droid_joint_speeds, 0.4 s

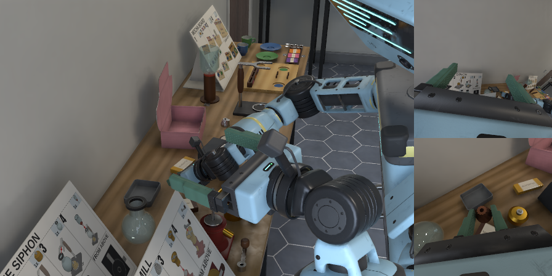R joints 80 35 -99 83 14 -67 -79, 637 -285 901, 75 -34 -56, -41 -91 1, 35. L joints 44 58 30 131 -95 75 23, 380 362 1400, 89 -46 -7, -44 -88 16, 110. Torso joints 505. Base. Camera 231 969 1792, 21 -84 -50, -97 -23 -2

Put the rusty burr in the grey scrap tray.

[0.00, 0.01, 0.00, 0.04, -0.01, -0.03, 0.01, 0.77, -0.01, -0.01, 0.05, 0.01, 0.02, 0.02, 0.00, 0.00, 0.000, 0.234, -0.050, -0.004]
